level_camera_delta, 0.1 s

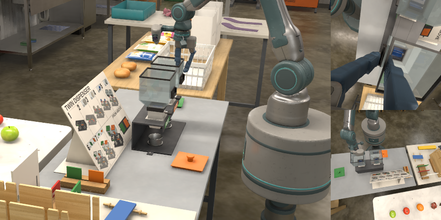R 88 610 1931, 0 100 1, -97 0 22, 16. Base. Camera 888, 2 38 92, 100 -4 0

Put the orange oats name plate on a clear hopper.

R500495500 B500500500
